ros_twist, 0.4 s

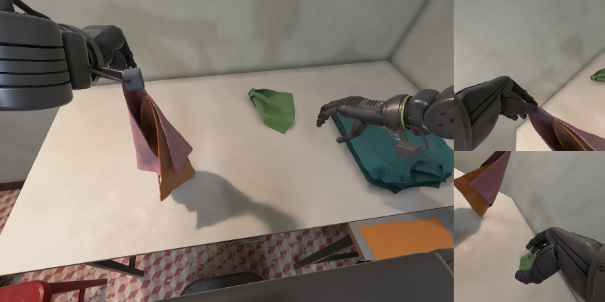R 401 -296 1042, 20 14 -97, 78 57 25, 44, tips 13 11 105, 18 68 106, 3 67 105, -11 68 102, -23 70 92. L 467 107 1190, 42 -4 -91, -90 9 -42, 0, tips 12 -36 105, 19 -43 106, 2 -41 105, -10 -38 102, -23 -40 92. Base. Head -9 54. Camera 124 -12 1404, 58 -9 -81, -15 -99 0

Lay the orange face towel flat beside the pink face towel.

right_twist: {linear: {x: -0.052, y: 0.172, z: -0.052}, angular: {x: 0.06, y: -0.07, z: 0.58}}
right_gripper: {position: 0.044}
right_thumb: {thumb_x: 0.000, thumb_y: 0.000, thumb_z: 0.000}
right_index: {index_x: 0.000, index_y: 0.000, index_z: 0.000}
right_middle: {middle_x: 0.000, middle_y: 0.000, middle_z: 0.000}
right_ring: {ring_x: 0.000, ring_y: 0.000, ring_z: 0.000}
right_little: {little_x: 0.000, little_y: 0.000, little_z: 0.000}
left_twist: {linear: {x: 0.000, y: 0.001, z: 0.000}, angular: {x: 0.00, y: 0.00, z: 0.00}}
left_gripper: {position: 0.000}
left_thumb: {thumb_x: 0.000, thumb_y: 0.000, thumb_z: 0.000}
left_index: {index_x: 0.000, index_y: 0.000, index_z: 0.000}
left_middle: {middle_x: 0.000, middle_y: 0.000, middle_z: 0.000}
left_ring: {ring_x: 0.000, ring_y: 0.000, ring_z: 0.000}
left_little: {little_x: 0.000, little_y: 0.000, little_z: 0.000}
cmd_vel: {linear: {x: 0.000, y: 0.000}, angular: {z: 0.000}}
head: {pan: 0.00, tilt: 0.00}
